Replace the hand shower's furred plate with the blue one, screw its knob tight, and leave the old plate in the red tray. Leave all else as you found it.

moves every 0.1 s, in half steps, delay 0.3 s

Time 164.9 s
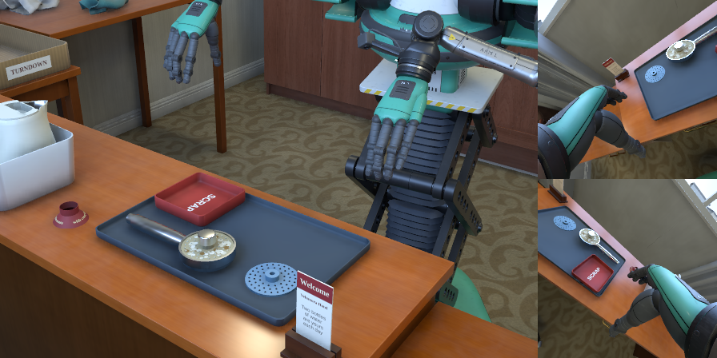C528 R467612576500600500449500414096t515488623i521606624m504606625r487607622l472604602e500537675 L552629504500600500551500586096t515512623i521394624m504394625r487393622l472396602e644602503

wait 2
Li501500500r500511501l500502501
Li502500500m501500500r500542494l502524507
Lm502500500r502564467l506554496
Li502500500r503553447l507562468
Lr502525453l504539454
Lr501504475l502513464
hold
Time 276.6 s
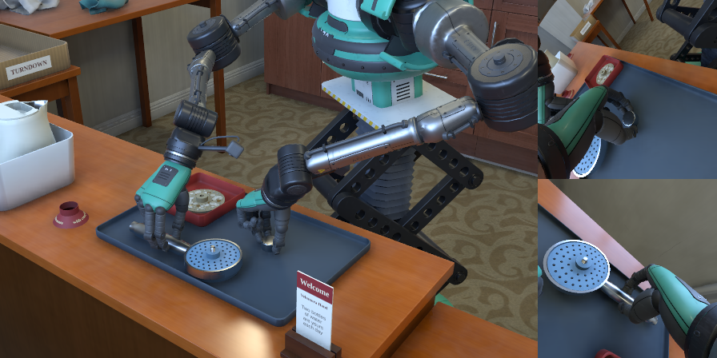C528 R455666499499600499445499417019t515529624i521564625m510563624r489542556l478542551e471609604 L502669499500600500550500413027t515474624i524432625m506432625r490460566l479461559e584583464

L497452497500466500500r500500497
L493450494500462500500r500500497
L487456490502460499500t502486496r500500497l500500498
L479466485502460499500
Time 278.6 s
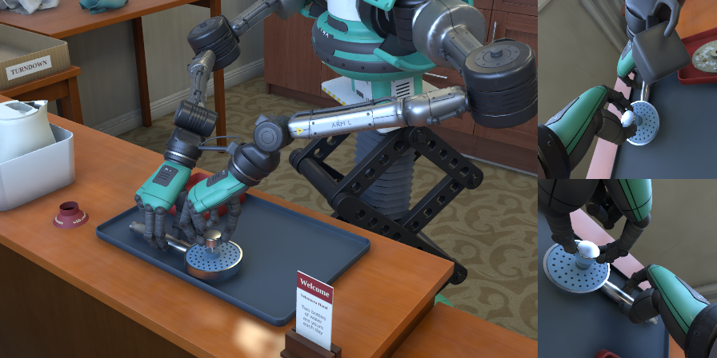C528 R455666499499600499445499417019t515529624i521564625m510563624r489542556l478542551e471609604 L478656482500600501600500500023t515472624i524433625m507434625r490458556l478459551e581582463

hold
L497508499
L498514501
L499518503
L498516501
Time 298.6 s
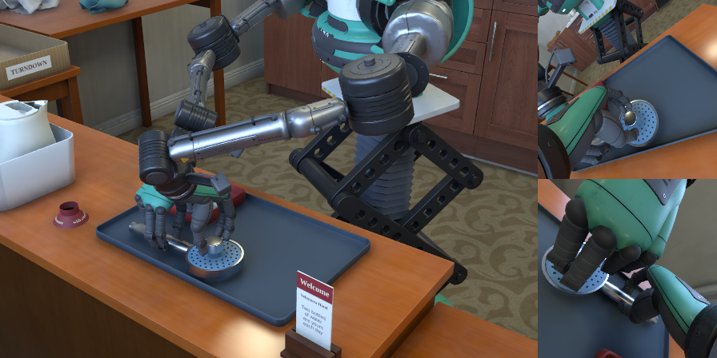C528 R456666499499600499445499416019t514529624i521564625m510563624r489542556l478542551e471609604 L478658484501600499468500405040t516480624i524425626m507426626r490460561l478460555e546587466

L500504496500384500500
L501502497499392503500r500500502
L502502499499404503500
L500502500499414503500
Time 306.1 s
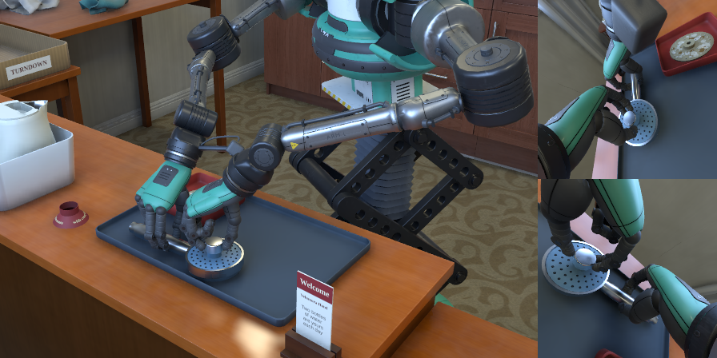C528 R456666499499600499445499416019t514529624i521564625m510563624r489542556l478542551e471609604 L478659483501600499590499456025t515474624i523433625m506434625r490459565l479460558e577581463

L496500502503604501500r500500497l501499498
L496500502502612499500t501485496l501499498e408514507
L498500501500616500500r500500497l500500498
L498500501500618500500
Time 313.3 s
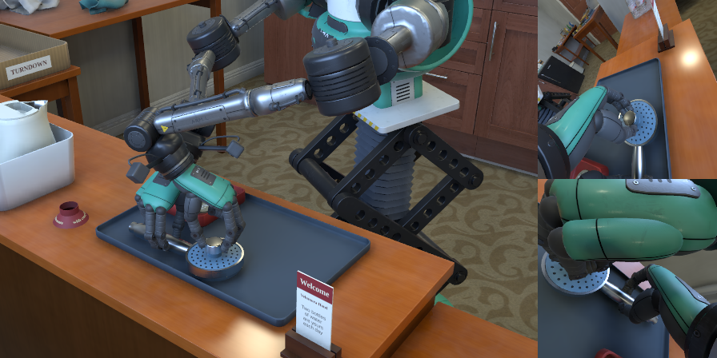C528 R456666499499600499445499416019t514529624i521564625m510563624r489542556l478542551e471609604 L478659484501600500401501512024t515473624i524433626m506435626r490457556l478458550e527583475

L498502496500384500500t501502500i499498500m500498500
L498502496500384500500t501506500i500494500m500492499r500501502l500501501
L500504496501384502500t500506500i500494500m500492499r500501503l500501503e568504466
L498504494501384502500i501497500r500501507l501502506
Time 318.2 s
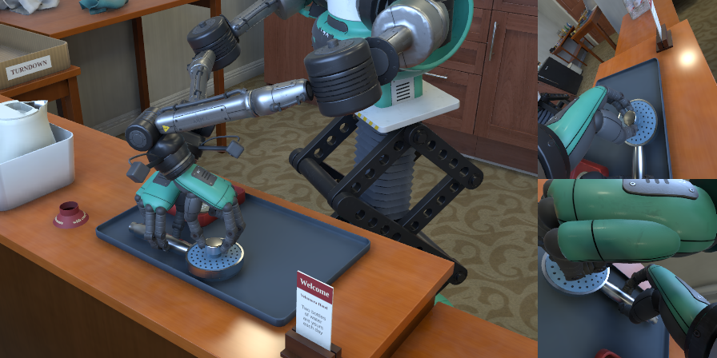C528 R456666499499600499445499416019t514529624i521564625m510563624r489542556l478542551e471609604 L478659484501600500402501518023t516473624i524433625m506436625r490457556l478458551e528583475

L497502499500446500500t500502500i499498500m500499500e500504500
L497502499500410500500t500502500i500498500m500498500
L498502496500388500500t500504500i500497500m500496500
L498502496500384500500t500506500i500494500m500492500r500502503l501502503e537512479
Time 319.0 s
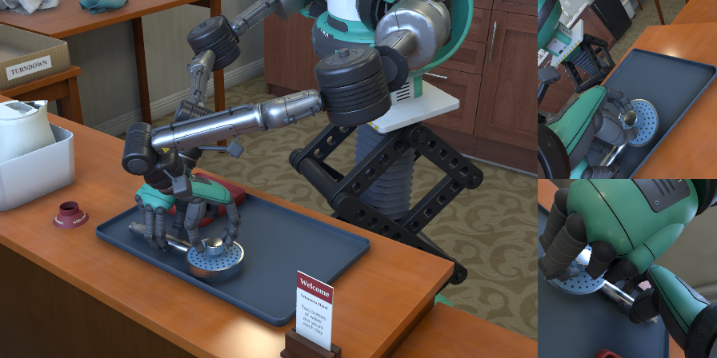C528 R456666499499600499445499416019t514529624i521564625m510563624r489542556l478542551e471609604 L478659484501600499429500430038t515480624i524426626m506428625r490459558l478459553e534586471

L500502496501384502500r500500502l501501504
L501502497501382502500r500500502e609486475
L501502497500382500500r500500502l500500502
L501502497501384502500r500500502l500500501
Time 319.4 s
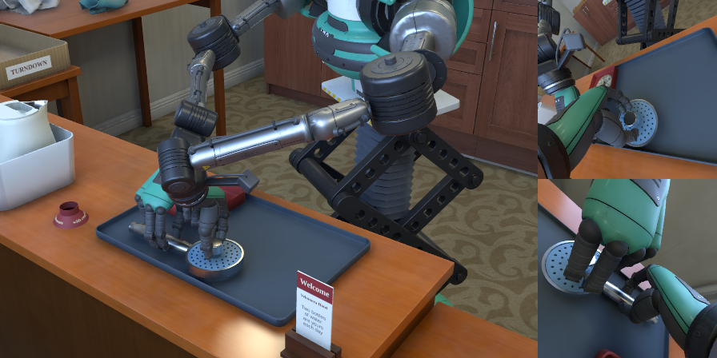C528 R456666499499600499445499416019t514529624i521564625m510563624r489542556l478542551e471609604 L478659484501600499502499400040t515481624i524426626m506426625r490460562l479461557e552586465

L501502497499396503500r500500502
L501502497499410503500r500500502
L500502500498420501500
L498502501500424500500
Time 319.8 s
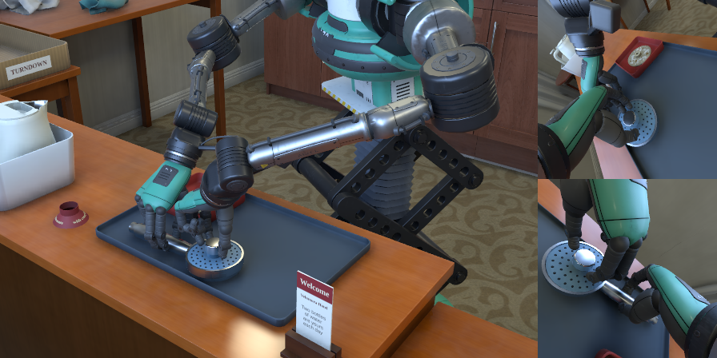C528 R456666499499600499445499416019t514529624i521564625m510563624r489542556l478542551e471609604 L478659483501600499577499437040t515481624i524426626m506426625r490460565l478461559e571583462

L498502501501426502500
L499500498501430502500
L497500499501450502500
hold
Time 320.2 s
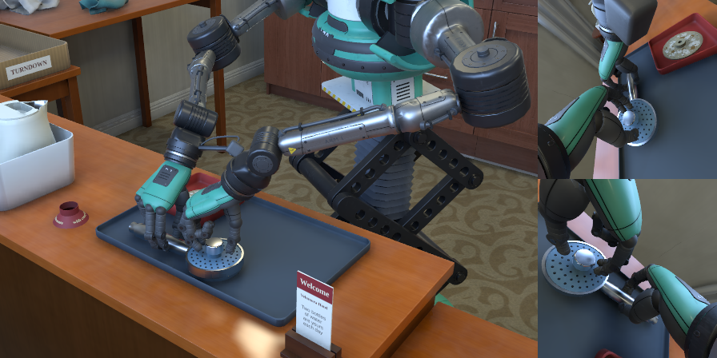C528 R456666499499600499445499416019t514529624i521564625m510563624r489542556l478542551e471609604 L478659483501600500597499478040t515481624i524426626m506426625r490460566l478461559e578582463

L497502497500494500500
hold
hold
L499502498500502500500t500496500i500506500m501505500
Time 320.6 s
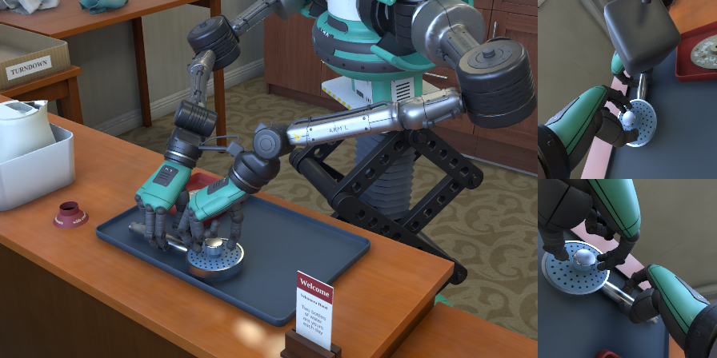C528 R456666499499600499445499416019t514529624i521564625m510563624r489542556l478542551e471609604 L478659484500600500600500500040t515481624i524426626m506426625r490460566l478461559e579582463

L497502499500504500500t500490500i500511500m501510500
L497502497500508500500t500488500i500512500m500512500
L497502497500514500500t499490500i500507500m500506500
L499502498499524498500t500495499i499505499m500503499
L499502498499532498500t501479493i498512496m500509496r500500498l500500498
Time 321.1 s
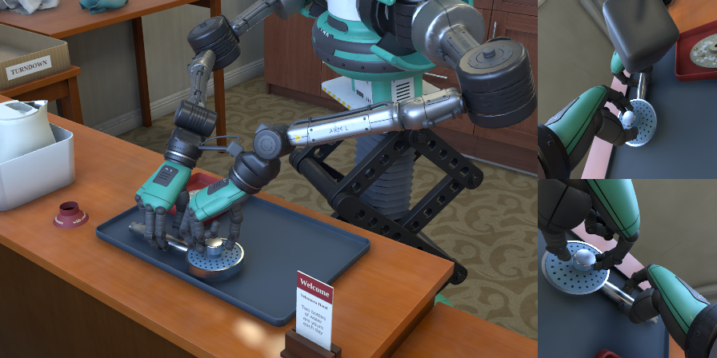C528 R456666499499600499445499416019t514529624i521564625m510563624r489542556l478542551e471609604 L478659484500600500600500497026t516474625i524434626m507434626r490460566l478461559e579582463

L499502498501544497500t503466485i497520492m499516491r500500497l501500497
L497502499502554499500t504463483i497522491m499519491e481494497
L497502499502560499500t504462482i496525490m499520490r500500497l501499497
L497500499500560500500t505462482i496524491m499519491r500500497
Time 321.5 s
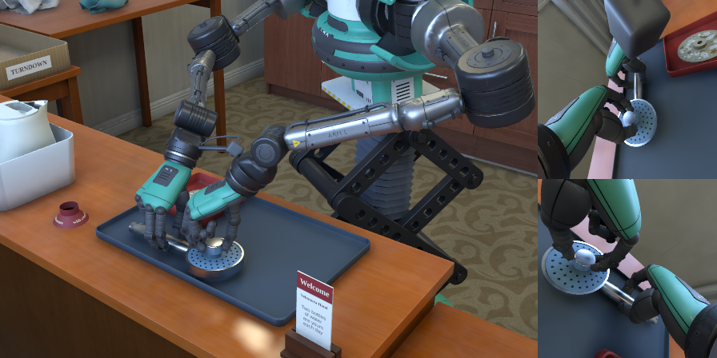C528 R456666499499600499445499416019t514529624i521564625m510563624r489542556l478542551e471609604 L478660483501600500596499471022t515472624i525434626m506436625r490460563l479461557e578582463

L498500501500562500500l501500498
L498500501502562499500t506462482r500500497l500500498
L498498501502562499500t506463484i493522492m498519492l500500498
L498498501500560500500t507465485i493521492m498518492r500499497l500500498
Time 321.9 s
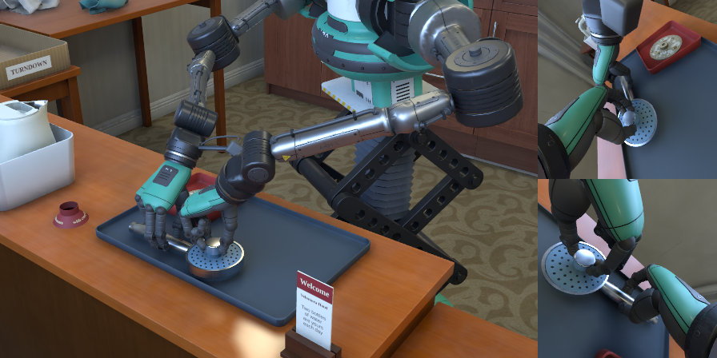C528 R456666499499600499445499416019t514529624i521564625m510563624r489542556l478542551e471609604 L478660483500600499576500435021t514472624i527436626m507436625r490460560l479460555e573582462

L498498501500560500500t507467486i494520492m498516493l500499498
L497500499500560500500t505469488i497520493m499514494
L497500499499560498500t503470488i498519493m500512494r499499499e442502506
L497500499499560498500t501471489m501511495l500499499
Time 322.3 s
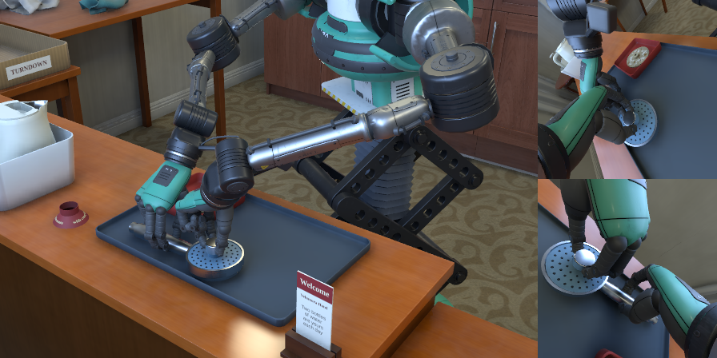C528 R456666499499600499445499416019t514529624i521564625m510563624r489542556l478542551e471609604 L478660484500600500543500410021t517472624i523435626m505438625r490459557l479460552e564584462

L497500499499560498500r500499499
L500500500500560500500
L500500500500560500500
L499500498499558498500t498471489r499499499
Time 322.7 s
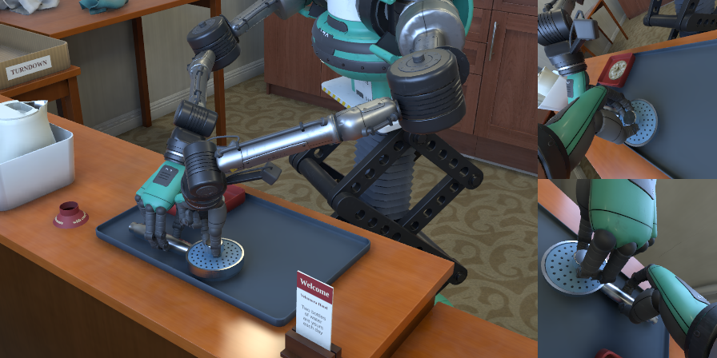C528 R456666499499600499445499416019t514529624i521564625m510563624r489542556l478542551e471609604 L478660484500600500503500400021t519473624i525435626m506438625r490458556l478459551e553585464

L499498498499546498500e458496513
L499498498499532498500t496469488i496521493m500511495
L501498497499522498500t496468487i496522492r500499500
L501498497499520498500
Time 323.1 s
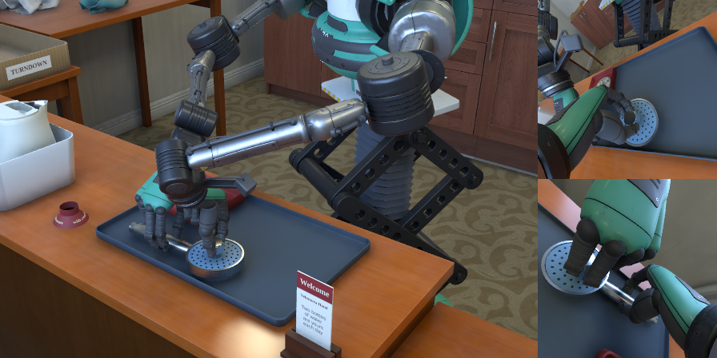C528 R456666499499600499445499416019t514529624i521564625m510563624r489542556l478542551e471609604 L477660484500600500470500405021t520472624i524434626m506438625r490457556l478458551e544586467

L501498497499520498500t494468487m500511495
L501498497500522500500
L501498497500522500500t493467486i498523492
L501498497497522499500
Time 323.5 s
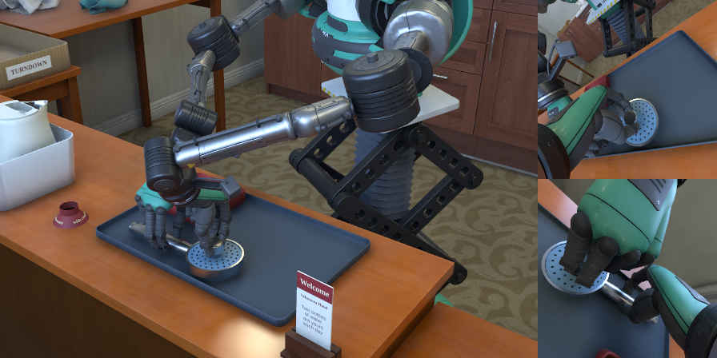C528 R456666499500600499445499416019t514529624i521564625m510563624r489542556l478542551e471609604 L477660484500600500455501411021t521472624i522434626m505439625r490457556l478458551e540586468

L499500498500496500500t492467486
hold
Lt491467486
hold
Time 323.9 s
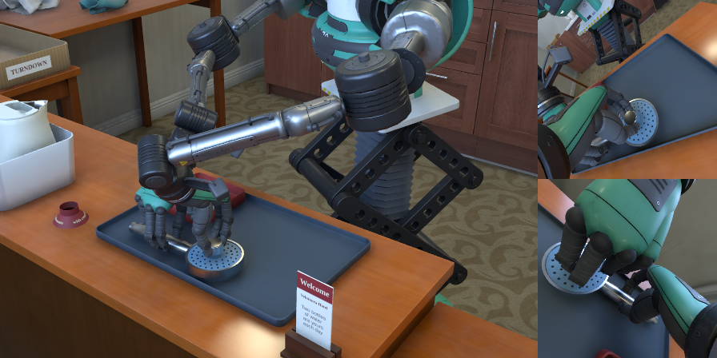C528 R456666499500600499445499416019t514529624i521564625m510563624r489542556l478542551e471609604 L477660484500600501449501414021t521472624i523434626m505439625r490457556l478458551e538586469

hold
Rt504533486i500483494m497485494 Lt494478493i499515496m500507497
R498522505t501508498i500496499m499496499 Lt498495499i500504499m500502499
R498520505t500499500i500501500m500501500 L499498498t500501500i500499500m500499500
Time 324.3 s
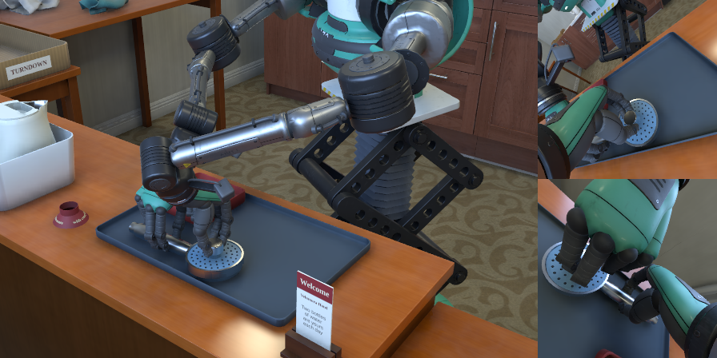C528 R456666499499600499445499416020t514529624i522564625m509563624r489542556l478542551e471609604 L477660484500600501453501412021t519473624i523434626m505439625r490457556l478458551e539586469

R498518505t500499500i499501500 L497494499500500500500t500501500i500499500m500498500
R499502503t500499500i499501500m501501500 L499480498500492500500t500501500i499498500m500498500
R501478502t500499500i499503500m501502500 L500462500500482500500t500502500i499498500m500498500
R500456500t500493500i499507500m500506500r500499502l500499501e486474503 L503448497498474501500t499505499i500494499m500492499r500501502l500501501
R501442502t500488500i501512500m499511500r500499504l501498505e482466503 L507444491497470499500t497510500i501490499m501486500r500500504l501503503
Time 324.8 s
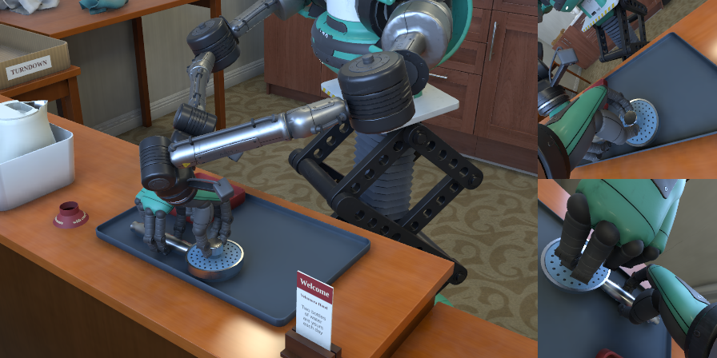C528 R455668499500600500445500417024t515526624i522565625m509565624r489542556l478542551e471609604 L477658484500600501454501411027t520476625i523431627m505436625r490457556l478458551e540586468

R498434505t500485500i501516500m499515500l500499504e477460507 L514444481499468498500t496513500i501487499m501483500r500501504l501502505
R497432510t500490500i502511500m498511500r500499506l501498504e477462512 L517448474500466500500t497509500i501491500r500503504
R494428517i501505500l501499504e475464519 L522454465500466500500t498505500r500503504l500500502
R495426524t500499500i501501500r500499505l501499504e477468524 L525456460500466500500i500499500r500501504l500500502
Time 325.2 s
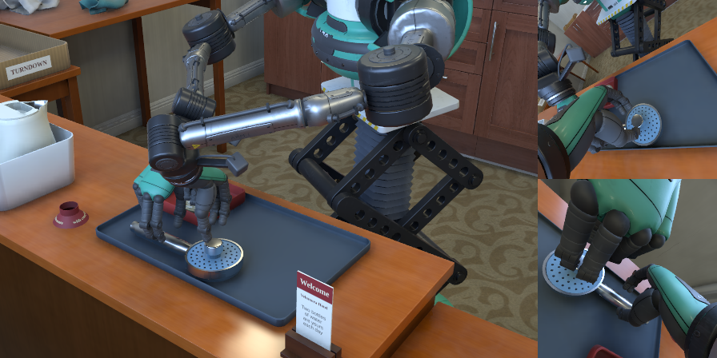C528 R455656500500600500445499416051t515513624i522580625m509579625r490541560l478540555e468603605 L479646481500600500475500403051t517486625i523420626m506421625r490458560l479461555e547582465

R493434526m499501501r500500502e481474523 L527456459500466500500r500500504
R496446523r500500502e484478519 L524456462500468500500r500500502
R496460517l500500501 L520464468500474500500r500500502l501500502
R498474512 L515474474499480498500
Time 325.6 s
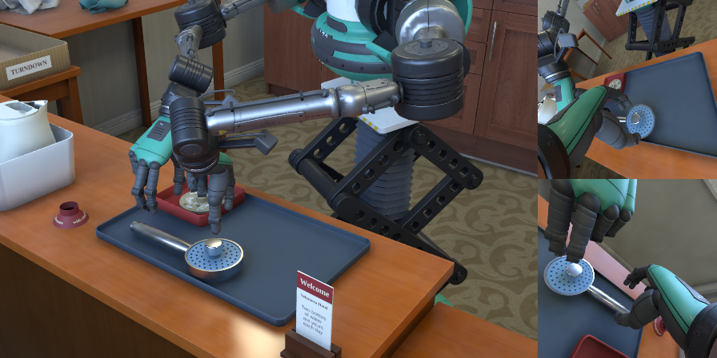C528 R454643504499600499445499416057t514511624i523582625m507582625r490540565l479539559e463597610 L483638474500600500496500400057t516489625i524418626m506418625r490460564l478461557e558579463

R498484505 L509486485
L502494495500496500500l500500501
hold
L500500500
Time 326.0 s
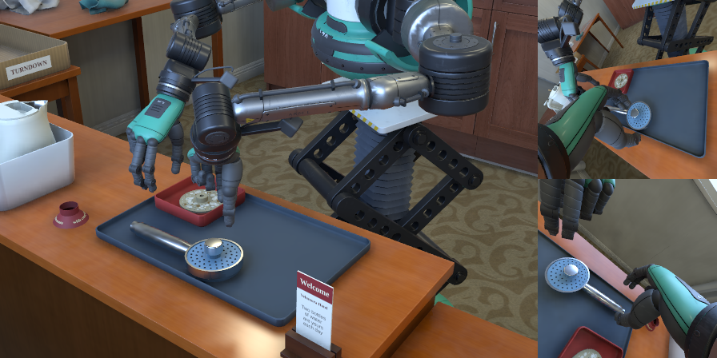C528 R454637506499600499445499416057t514511624i524582625m506583626r490540566l478539559e461594612 L486632469501600500511500401057t515489625i524418626m506418625r490460566l479461559e565577462

hold
hold
L501500502
L502498504
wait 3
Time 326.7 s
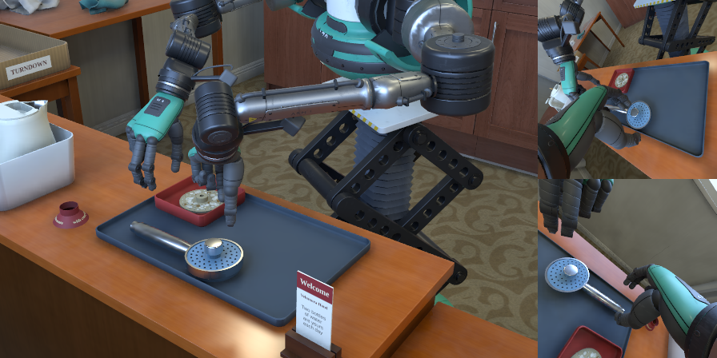C528 R454637506500600500445500416057t514511624i524582625m506583626r490540566l478539559e461594612 L486632469500600500511500401057t515489625i524418626m506418625r490460566l479461559e565577462

hold
hold
hold
hold
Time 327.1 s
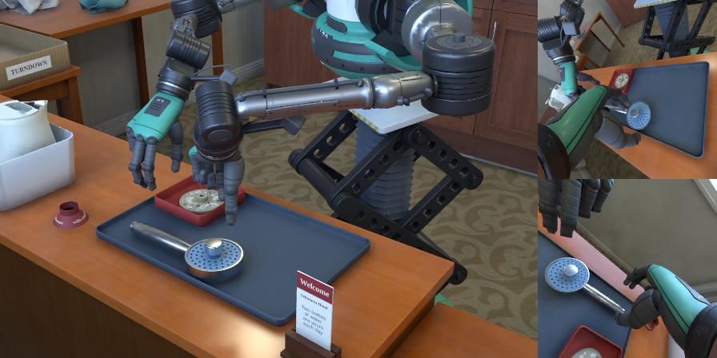C528 R454637506500600500445500416057t514511624i524582625m506583626r490540566l478539559e461594612 L486632469500600500511500401057t515489625i524418626m506418625r490460566l479461559e565577462

hold
hold
hold
hold
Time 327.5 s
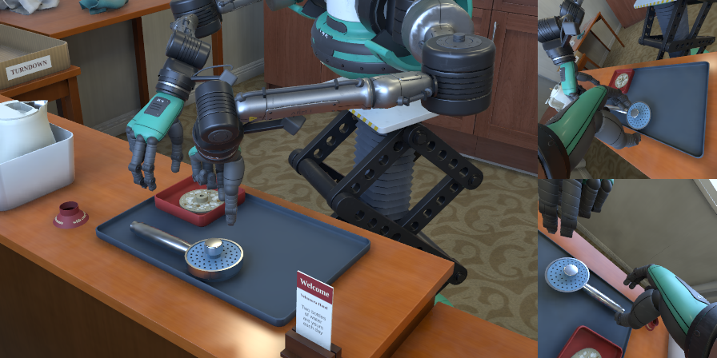C528 R454637506500600500445500416057t514511624i524582625m506583626r490540566l478539559e461594612 L486632469500600500511500401057t515489625i524418626m506418625r490460566l479461559e565577462

done
